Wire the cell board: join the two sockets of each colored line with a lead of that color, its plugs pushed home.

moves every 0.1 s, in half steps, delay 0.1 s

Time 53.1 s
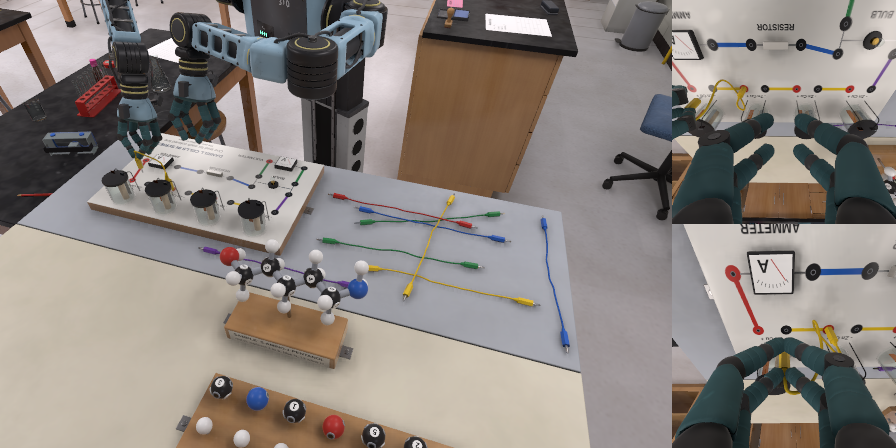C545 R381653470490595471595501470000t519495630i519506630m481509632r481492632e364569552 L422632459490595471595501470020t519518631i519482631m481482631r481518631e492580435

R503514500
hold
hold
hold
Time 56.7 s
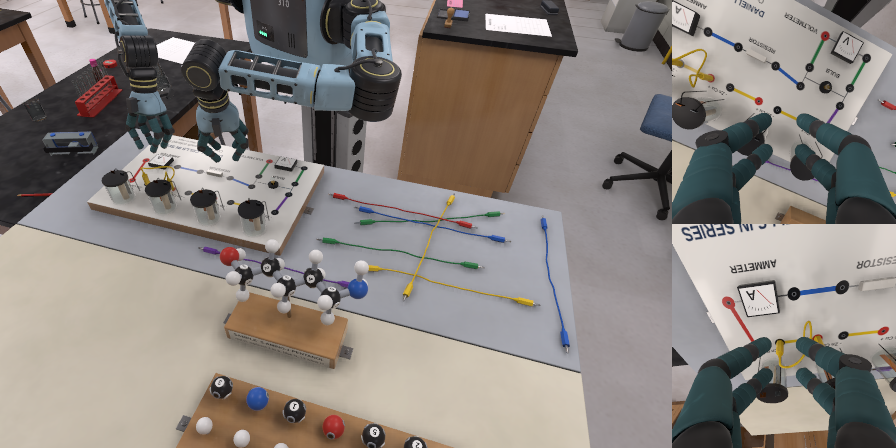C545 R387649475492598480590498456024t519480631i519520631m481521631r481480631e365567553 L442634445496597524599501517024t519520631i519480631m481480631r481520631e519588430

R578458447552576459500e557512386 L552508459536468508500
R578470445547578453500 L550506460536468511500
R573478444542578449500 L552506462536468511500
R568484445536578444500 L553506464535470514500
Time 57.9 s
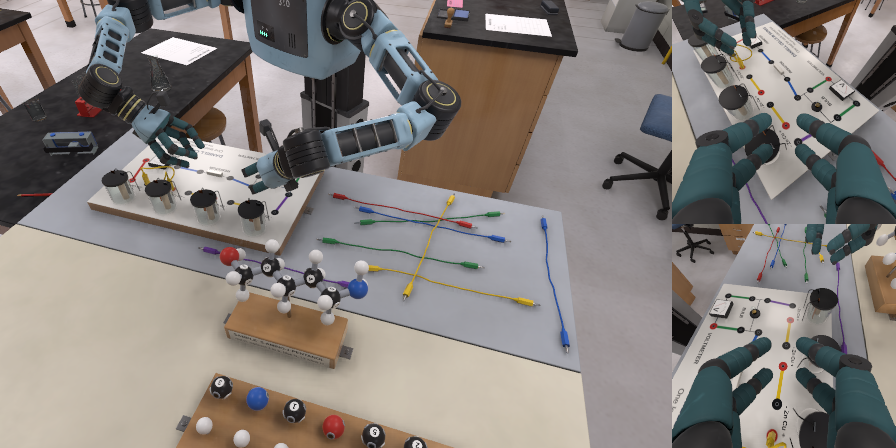C545 R420640450574565485481500402024t519480631i519520631m481520631r481480631e374587532 L465637426452565559578501563024t519520631i519480631m481480631r481520631e551604441

R546498471475574442500e476604585 L558514467524470522500e505592558
R536498478476562453500e488590571 L548512474519476519500e498574548
R525498487478548467500 L537510483515482514500e494554536
R515498494486530481500 Le493534520
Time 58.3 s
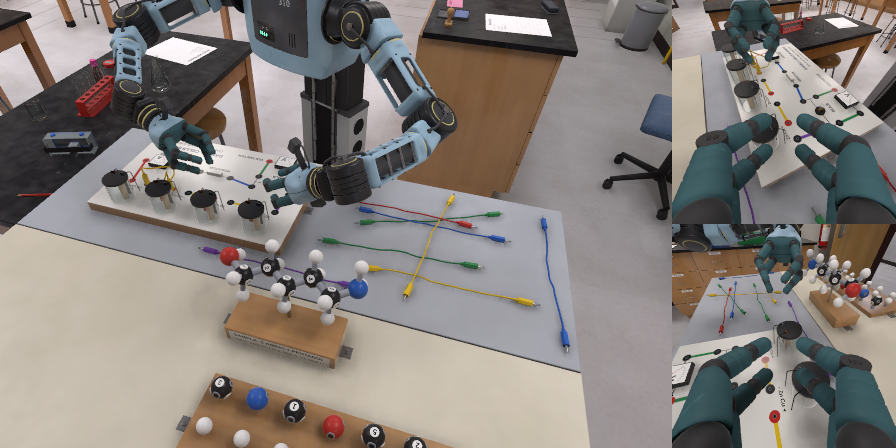C545 R428639444578538450446501416024t519480631i519520631m481520631r481480631e369603544 L474639420435551557567501575024t519520631i519480631m481480631r481520631e554619450

L509504498505494504500
hold
R500500503
L500498503
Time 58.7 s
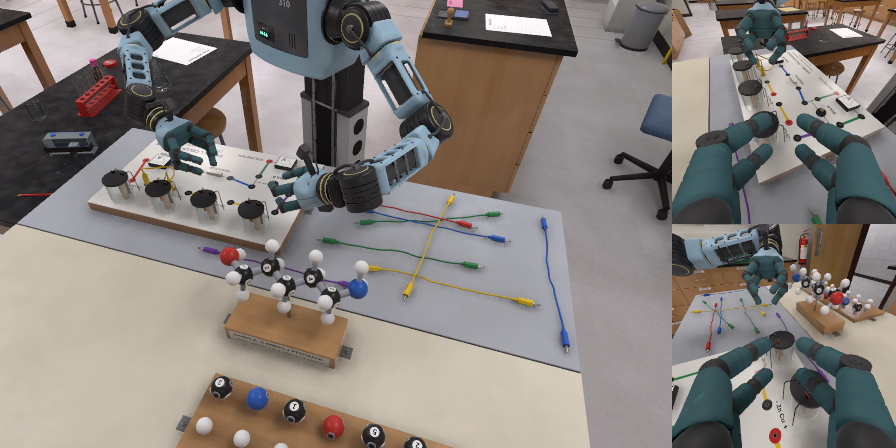C545 R429639442575531441438500422024t519480631i519520631m481520631r481480631e369608548 L476639419432547556564500577024t519520631i519480631m481480631r481520631e553623453

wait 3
L498498504
R499500506 L496498505
hold
hold
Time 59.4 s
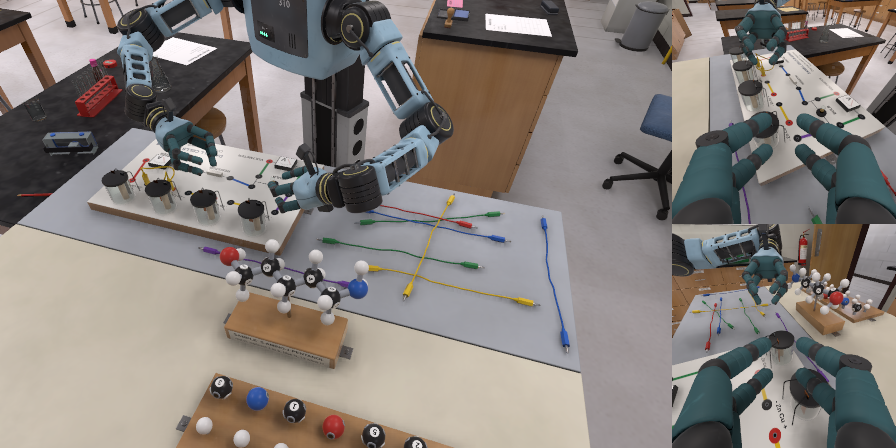C545 R429639443575531441438500422024t519480631i519520631m481520631r481480631e369608548 L475639419432547556564500577024t519520631i519480631m481480631r481520631e553623453

R498498504 L499498506
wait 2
R500498503 L500498503
B499501501
B497506503
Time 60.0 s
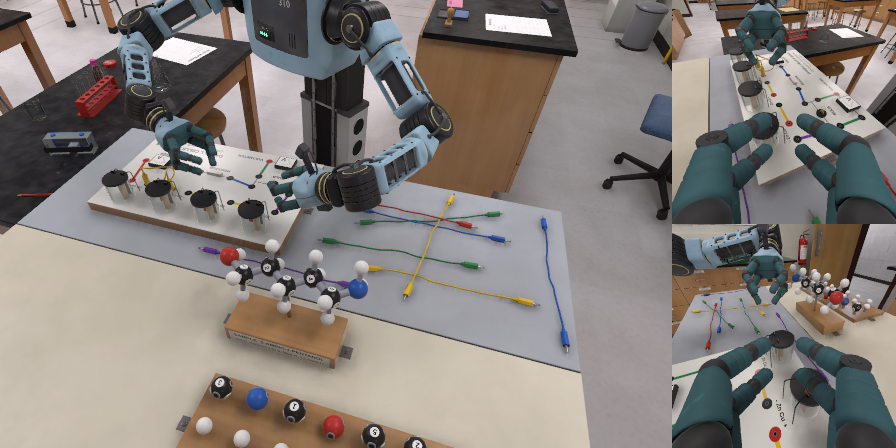C545 R429639443575531441438500422024t519480631i519520631m481520631r481480631e369608549 L475639420432547556564500577024t519520631i519480631m481480631r481520631e553623453

B492514508
B487522513
B482530518
B477537522
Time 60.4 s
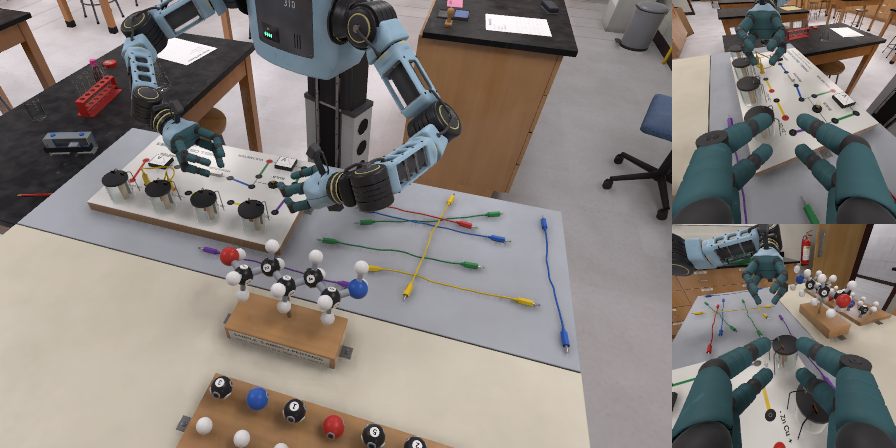C545 R436639441576531443440500420024t519480631i519520631m481520631r481480631e375608545 L483639419431548555562500578024t519520631i519480631m481480631r481520631e561623454

B473543525
B470548528
B468553531
B465556533
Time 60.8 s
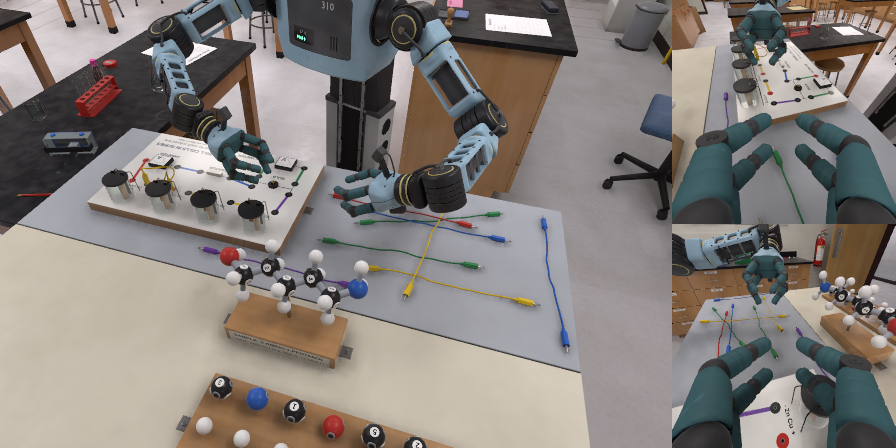C545 R466639435580531448446500416024t519480631i519520631m481520631r481480631e396608535 L514639416427547550556500583024t519520631i519480631m481480631r481520631e589623457

B464558535
B463559536
B463559535
B463558534
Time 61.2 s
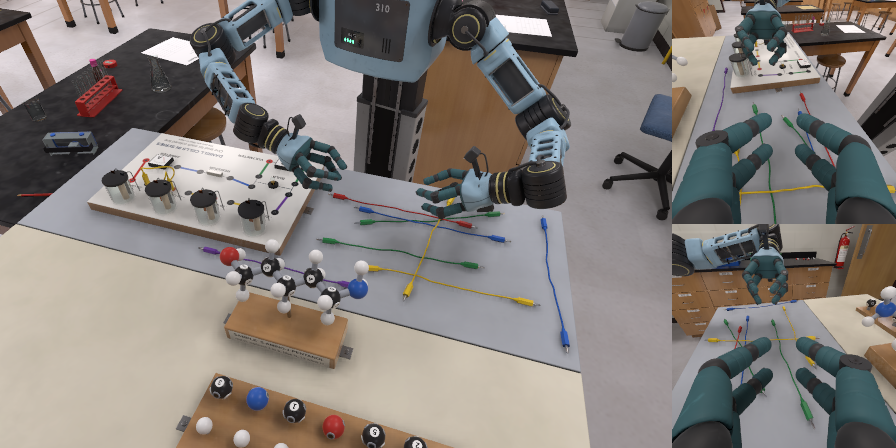C545 R507639430585531457455500411024t519480631i519520631m481520631r481480631e427608522 L557639416422547542547500588024t519520631i519480631m481480631r481520631e627623465

B465556533
B467552532
B470548529
B474543525
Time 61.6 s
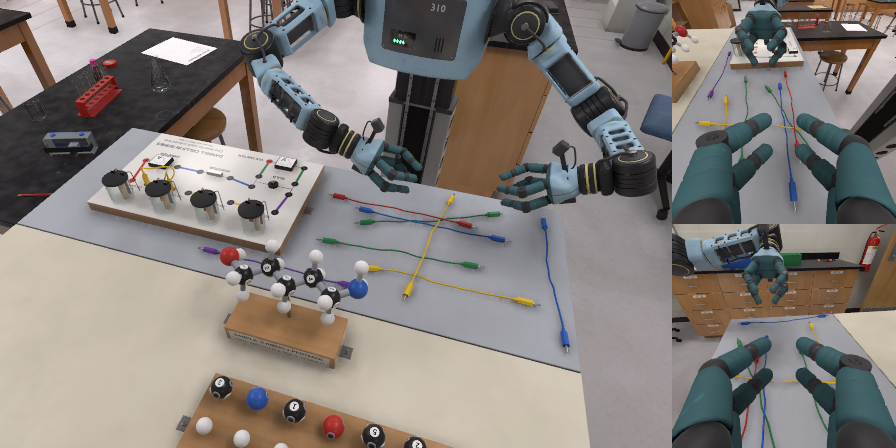C545 R547639430589531466464500407024t519480631i519520631m481520631r481480631e459608513 L599639421418547534538500592024t519520631i519480631m481480631r481520631e663623476

B478537521
B482529518
B487522513
B492514508
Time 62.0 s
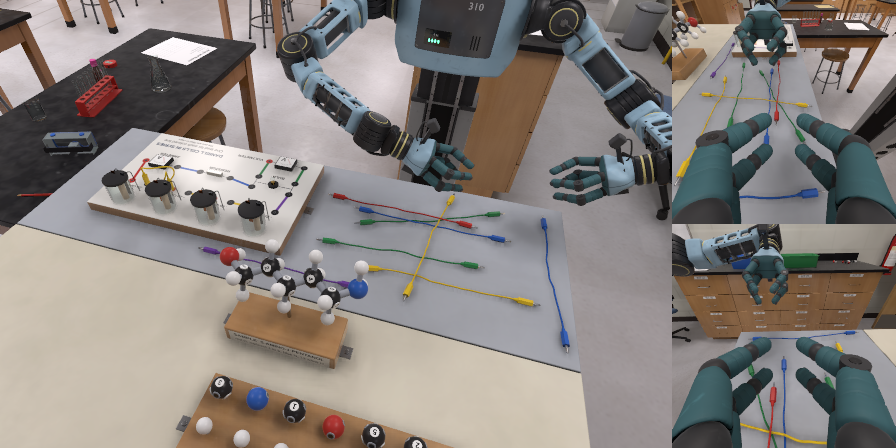C545 R574639432591531472470500405024t519480631i519520631m481520631r481480631e480608509 L626639427416547528532500595024t519520631i519480631m481480631r481520631e686623486

B496507504
hold
hold
hold
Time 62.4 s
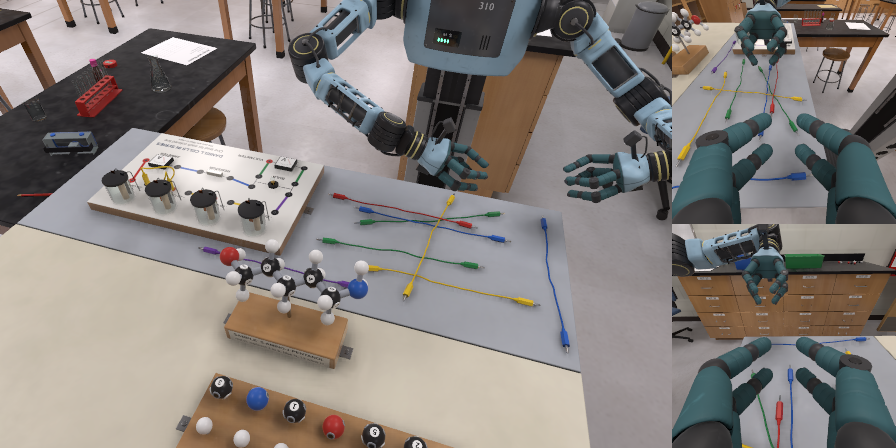C545 R580639432591531473472500404024t519480631i519520631m481520631r481480631e485608508 L632639428416547527530500595024t519520631i519480631m481480631r481520631e692623488

hold
hold
hold
hold
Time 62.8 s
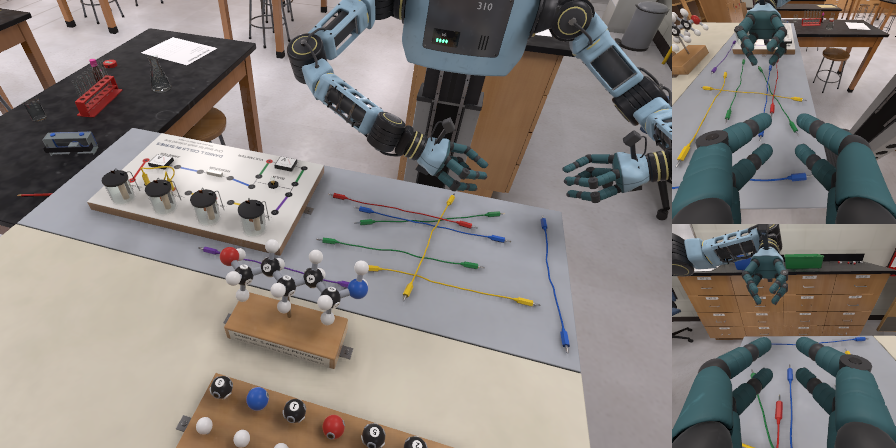C545 R580639432591531473472500404024t519480631i519520631m481520631r481480631e485608508 L632639428416547527531500595024t519520631i519480631m481480631r481520631e692623488

hold
R495516504
R495538506
R492576506
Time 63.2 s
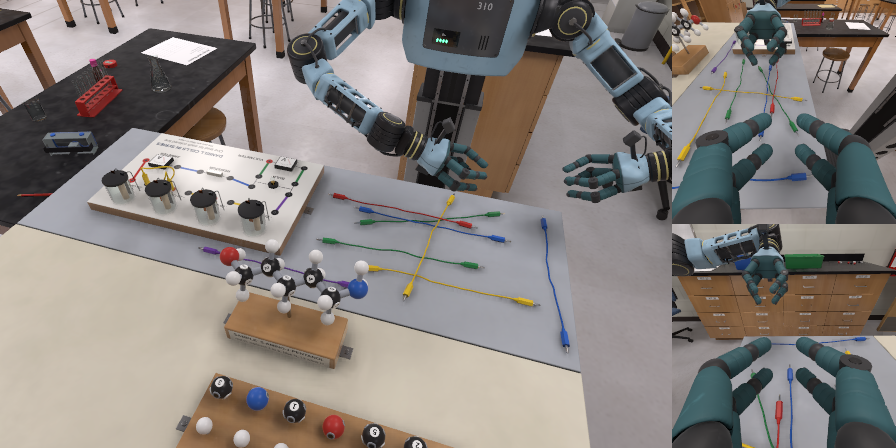C545 R580640432591531473472500404024t519480631i519520631m481520631r481480631e485608508 L632639428416547527531500595024t519520631i519480631m481480631r481520631e692623488

R489606508
R489620508
R489618508
R493594508
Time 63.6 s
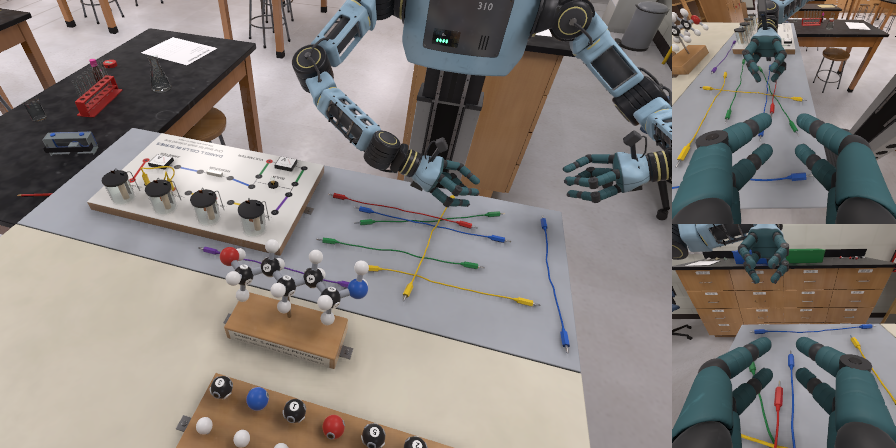C545 R579654433591531473472500404024t519480631i519520631m481520631r481480631e489617511 L632639428416547527531500595024t519520631i519480631m481480631r481520631e692623488

R496566505
R498536504
hold
R498506504500500500500
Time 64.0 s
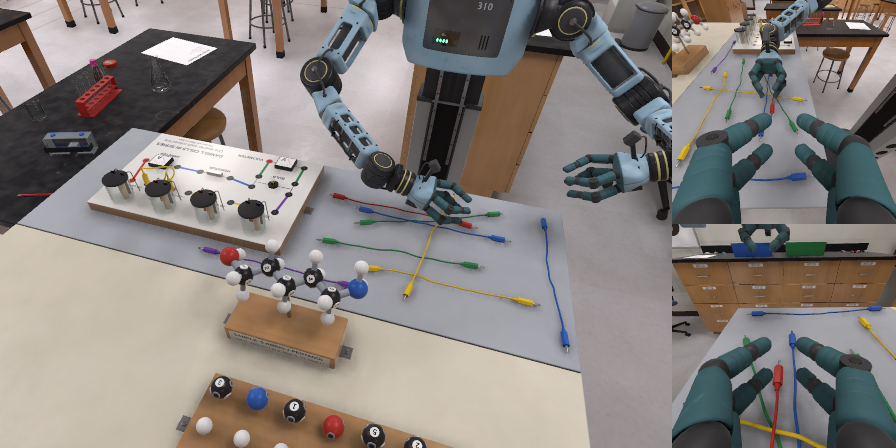C545 R578666433591531473472500404024t519480631i519520631m481520631r481480631e493624512 L632639428416547527531500595024t519520631i519480631m481480631r481520631e692623488

hold
hold
R500498503
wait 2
R498498501
R498496501
hold
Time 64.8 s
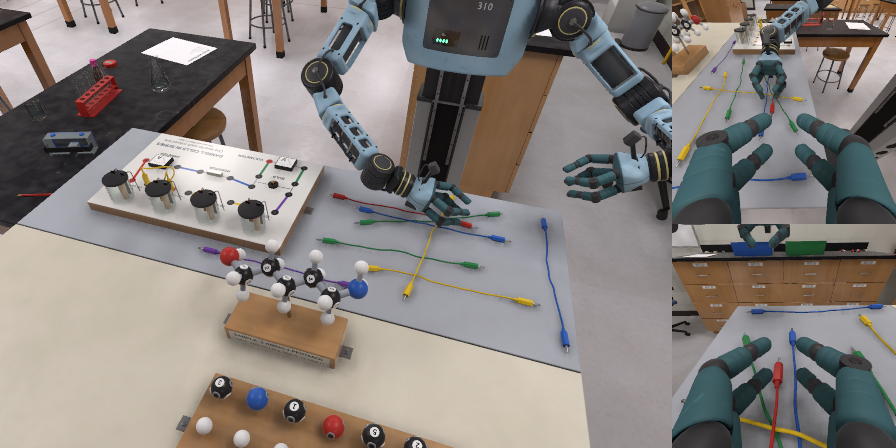C545 R578667434591531473472500404024t519480631i519520631m481520631r481480631e494624512 L632639428416547527531500595024t519520631i519480631m481480631r481520631e692623488

hold
hold
R503508510500502500500t500505500i500495500m500495500r500504500
R505518516500504500500
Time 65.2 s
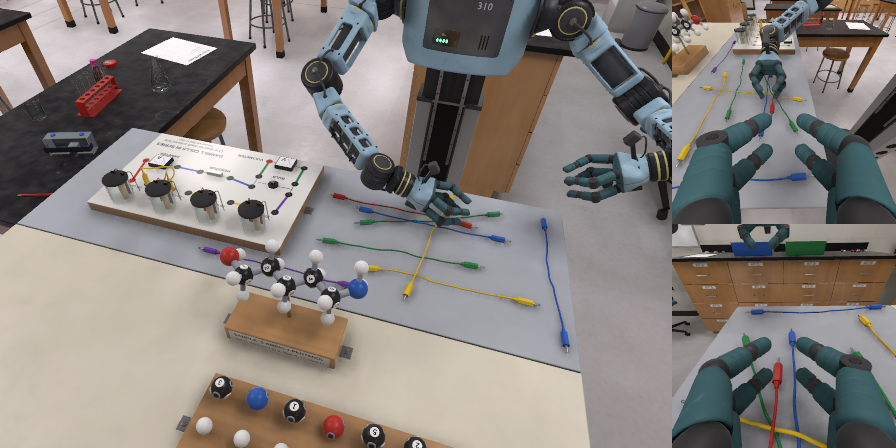C545 R578667433591531473472500404024t519480631i519520631m481520631r481480631e494624512 L632639428416547527531500595024t519520631i519480631m481480631r481520631e692623488

R506530518500506500500r500504500
R503536515t500503499i500497499m500497499r500503499
R503536510t500507497i500490496m500491497r500509497
R502528506t500501500i500499500m500499500r500502500
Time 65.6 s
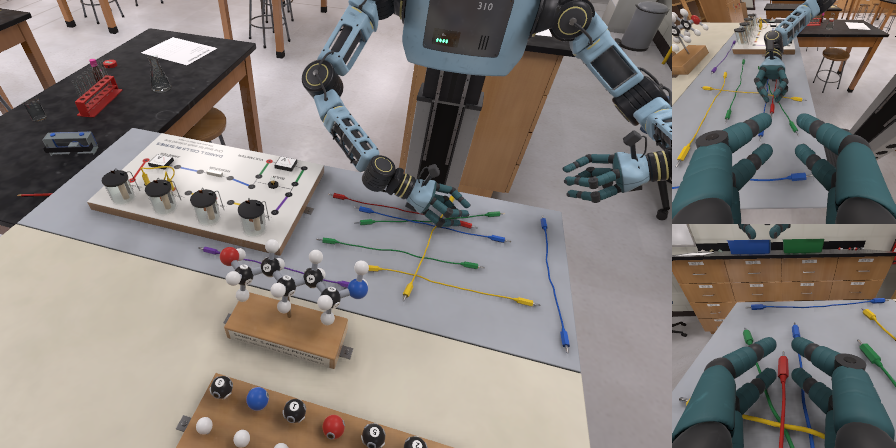C545 R579672436591531471469500405013t519486631i519515631m481515631r481484630e494627514 L632639428416547527531500595024t519520631i519480631m481480631r481520631e692623488

R501518504t500499501r500500501
hold
hold
Rt500505500i500496501m500497501r500503501
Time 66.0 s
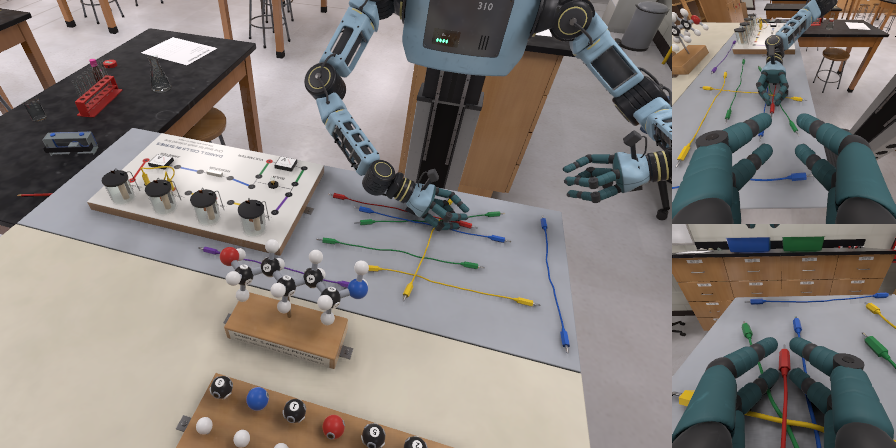C545 R579675436591531471469500405011t519486631i519513631m481514630r481487631e496629515 L632639428416547527531500595024t519520631i519480631m481480631r481520631e692623488

Rr500504501
Rt500506500i500495500m500496500
Rt500506500i500494500m500494500r500506500
Rt500505500i500494500m500494500r500507500
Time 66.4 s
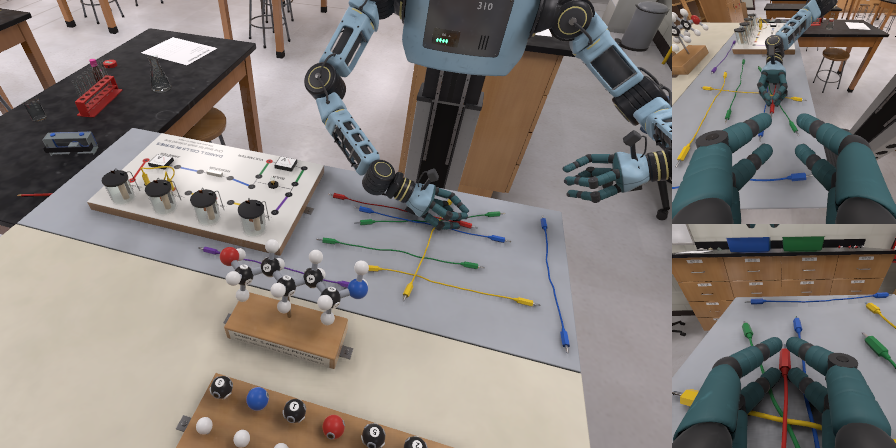C545 R579675436590531471469500405002t519492631i519509631m481512631r481489632e496629515 L632639428416547527531500595024t519520631i519480631m481480631r481520631e692623488

Rt500506500i500494500m500494500r500507499
Rt500506499i500493499m500499499r500502498
Rt500504499i500494498m500494498r500507498
Rt500508496i500487494m500487495r500514494
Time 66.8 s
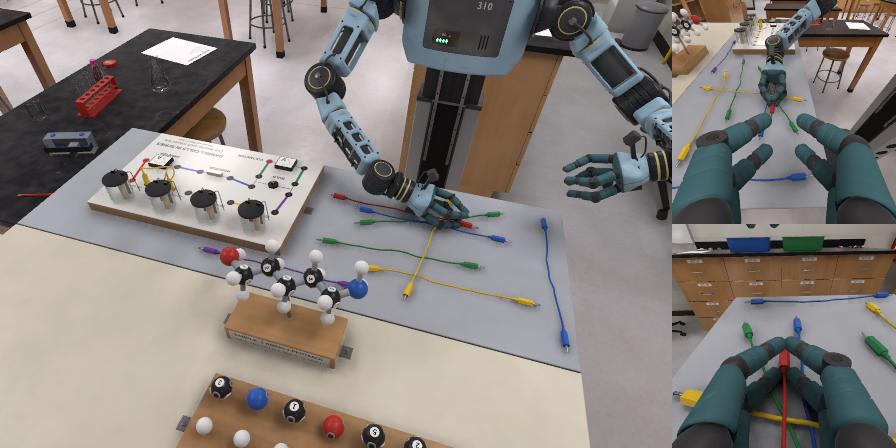C545 R579675436590531471469500405000t519495632i519507633m481510632r481490632e496629515 L632639428416547527531500595024t519520631i519480631m481480631r481520631e692623488

Rt500512494i500480490m500481492r500521491
Rt500515491i500477486m500477488r500524487
Rt500514492i500477487
hold
hold
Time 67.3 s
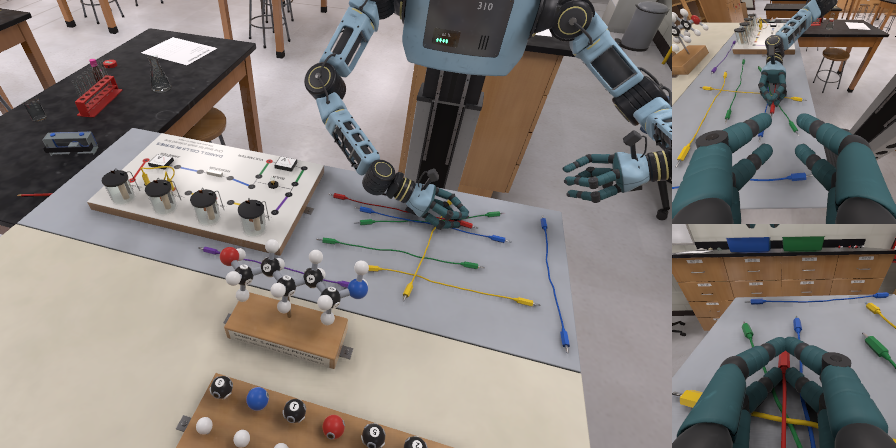C545 R579675436590531471469500405000t519496631i519506632m481508632r481491632e496629515 L632639428416547527531500595024t519520631i519480631m481480631r481520631e692623488

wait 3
R498492501
R501480504
R513460515498498501500
R530444530500496503500
R558438555501494504500
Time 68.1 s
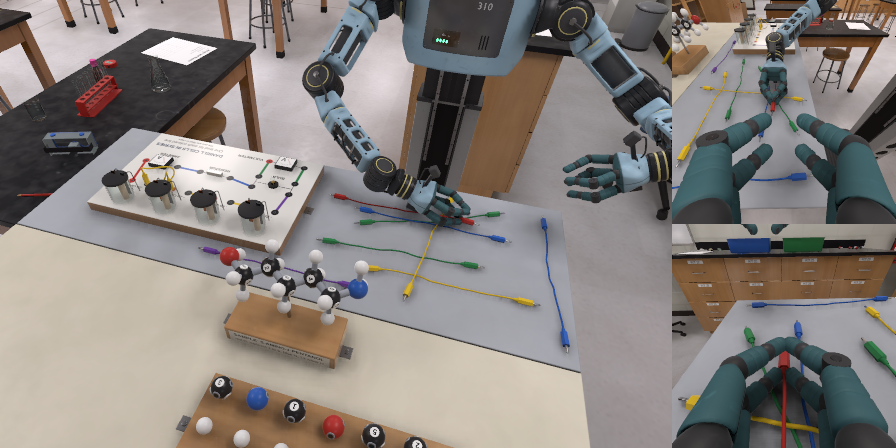C545 R580671437590531471469500405000t519496631i519506632m481508632r481492632e494628515 L632639428416547527531500595024t519520631i519480631m481480631r481520631e692623488

R577444575502494509500
R594460590502494509500e482448469
R598476596503496510500
R591486597505490514500 L495500504
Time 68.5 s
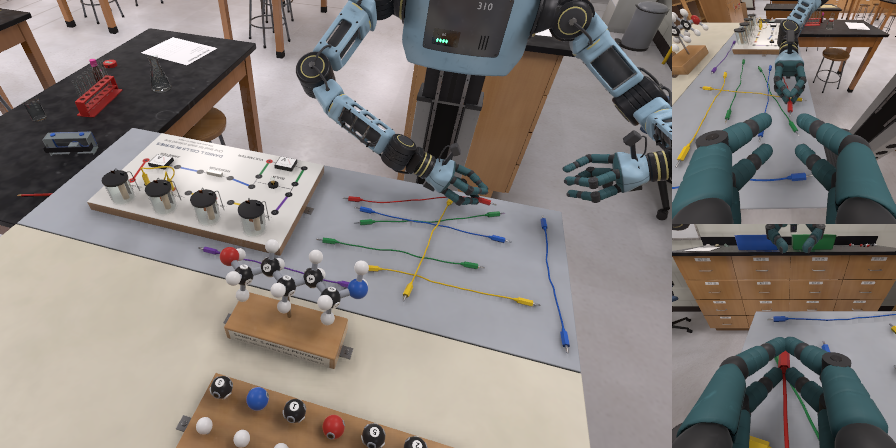C545 R592663448590536474472499404000t519496631i519506632m481508632r481492632e490621513 L632639428416547527531500595024t519520631i519480631m481480631r481520631e692623488

R575490591505482521500 L489500506
R543490582507464532500 L462504513501498502500
R513490572506450545500 L432508523501496504500
R490488564504436556500 L392514532502494506500
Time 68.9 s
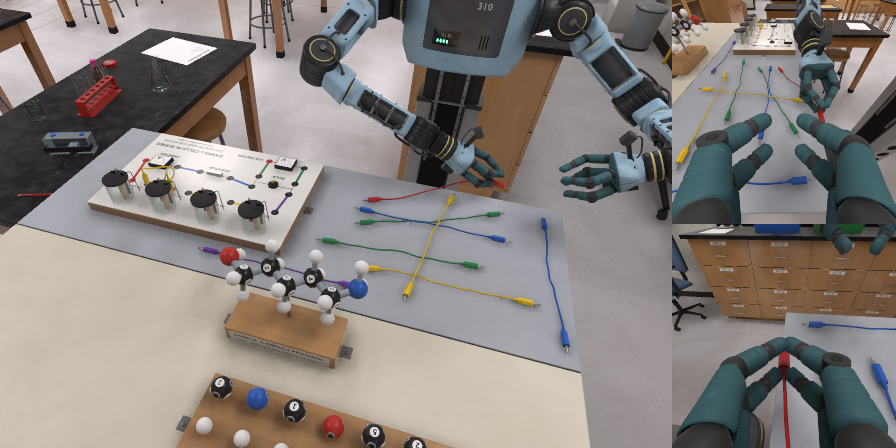C545 R604662462587547485483499401000t519496631i519506632m481508632r481492632e492606501 L629640429416547527530500595024t519520631i519480631m481480631r481520631e691624488

R475486561499426563500e552388449 L362518542502494506500
R466486562492420563500 L343522546500492507500
R460488567486416562500 L334522548502492509500
R456492572479414560500 L331522550502490509500
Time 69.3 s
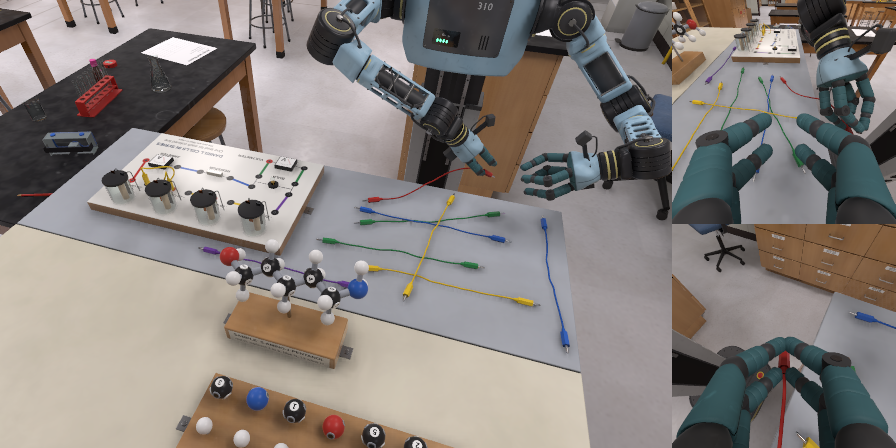C545 R600661472567573514522498402000t519496631i519506632m481508632r481492632e499589493 L608643434414544524527500596024t519520631i519480631m481480631r481520631e687629490

R451496576473412555500 L329522551503490510500
R445500578470410550500e559426486 L328522552501490512500
R441502578466410542500e552424494 L326522551500490510500
R431502571464408536500 L326522551500490510500
